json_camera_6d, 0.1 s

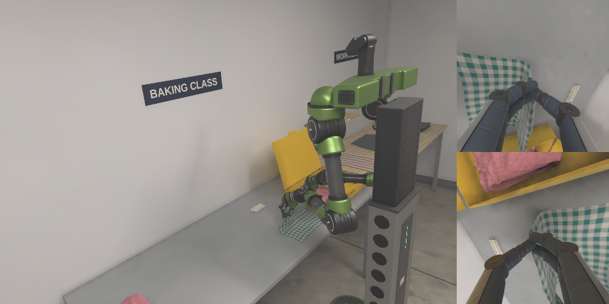R 473 280 1881, -22 80 56, 56 57 -59, 0, tips 0 -4 145, 12 4 147, -12 5 147. L 317 352 1723, -15 77 62, -76 -49 43, 0, tips 0 3 145, 12 -1 146, -12 -5 147. Base. Camera 1040, -10 -94 -32
{"right": {"position": [0.473, 0.280, 1.881], "rotation": [0.796, -0.183, 0.578, 0.564, 0.573, -0.595], "gripper": 0.000, "thumb": [0.000, -0.004, 0.145], "index": [0.012, 0.004, 0.147], "middle": [-0.012, 0.005, 0.147]}, "left": {"position": [0.317, 0.352, 1.723], "rotation": [-0.635, 0.404, -0.658, -0.757, -0.493, 0.429], "gripper": 0.000, "thumb": [0.000, 0.003, 0.145], "index": [0.012, -0.001, 0.146], "middle": [-0.012, -0.005, 0.147]}, "base": [0.000, 0.000, 0.000]}

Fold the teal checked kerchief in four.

{"right": {"position": [0.498, 0.290, 1.857], "rotation": [0.797, -0.176, 0.577, 0.545, 0.619, -0.565], "gripper": 0.000, "thumb": [0.000, 0.019, 0.131], "index": [0.012, -0.015, 0.137], "middle": [-0.012, -0.015, 0.136]}, "left": {"position": [0.340, 0.364, 1.697], "rotation": [-0.633, 0.410, -0.657, -0.750, -0.535, 0.389], "gripper": 0.000, "thumb": [0.000, -0.019, 0.132], "index": [0.012, 0.015, 0.137], "middle": [-0.012, 0.015, 0.137]}, "base": [0.000, 0.000, 0.000]}
